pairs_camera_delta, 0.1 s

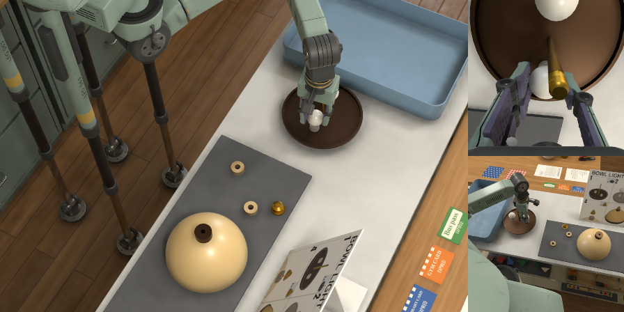R 196 -97 1868, 4 52 86, 92 31 -23, 37. Camera 2452, -4 -52 -86

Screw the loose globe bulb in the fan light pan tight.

position x=+0 y=+0 z=+1 rotation rx=+1.1 ry=+12.6 rz=+21.3 grip=-6
